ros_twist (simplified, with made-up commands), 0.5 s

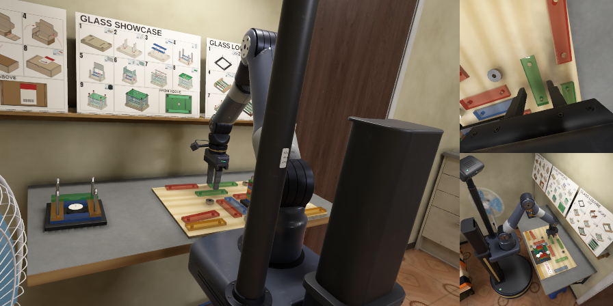R 496 -79 51, 1 0 -100, 100 -5 1, 44. Base. Camera -428 488 463, 80 -54 -26, -52 -84 14

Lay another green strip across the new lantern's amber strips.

twist: {linear: {x: -0.001, y: 0.000, z: -0.047}, angular: {x: 0.00, y: 0.00, z: 0.00}}
gripper: {position: 0.044}
cmd_vel: {linear: {x: 0.000, y: 0.000}, angular: {z: 0.000}}
